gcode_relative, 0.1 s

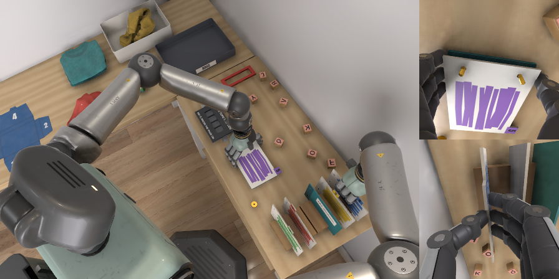R 596 -303 927, -2 1 -100, -94 34 2, 0, tips 0 -8 144, 23 6 146, 0 6 146, -23 6 146. L 531 68 819, -1 -4 -100, 97 -26 0, 109, tips 0 66 145, 23 -57 147, 0 -60 146, -23 -63 147. Base. Camera 191 -289 1892, 24 41 -88, 68 -72 -15

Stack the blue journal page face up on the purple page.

T1 G91 G1 X1.2 Y1.6 Z15.3
T2 G91 G1 X0.0 Y-0.4 Z4.5 A0.0 B0.0 C0.0 S111.9
T2 M100 (thumb) 0.0 2.1 -0.9
T2 M100 (index) 0.0 -2.2 0.0
T2 M100 (middle) 0.0 -2.2 0.0
T2 M100 (ring) 0.0 -2.2 0.0
